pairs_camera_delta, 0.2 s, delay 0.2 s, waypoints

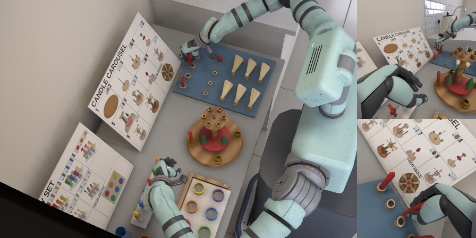R 44 -231 1892, 7 46 89, -99 -6 11, 7, tips 13 30 105, 18 50 105, 4 49 106. L -9 155 1571, 56 3 83, 59 69 -42, 16, tips 13 -25 105, 18 -54 105, 3 -53 105. Base. Camera 2453, -8 -46 -89

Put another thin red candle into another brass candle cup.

R: position x=-28 y=+17 z=-44 rotation rx=+0.4 ry=+0.2 rz=-0.1 grip=-7 thumb thumb_x=+1 thumb_y=+6 thumb_z=-2 index index_x=+0 index_y=-5 index_z=-1 middle middle_x=+0 middle_y=-2 middle_z=+0 | L: position x=+0 y=+0 z=+0 rotation rx=+0.0 ry=+0.0 rz=-0.4 grip=+1 thumb thumb_x=+0 thumb_y=+0 thumb_z=+0 index index_x=+0 index_y=+1 index_z=+0 middle middle_x=+0 middle_y=+0 middle_z=+0 | base forward=+0 left=+0 turn_left=+0.0
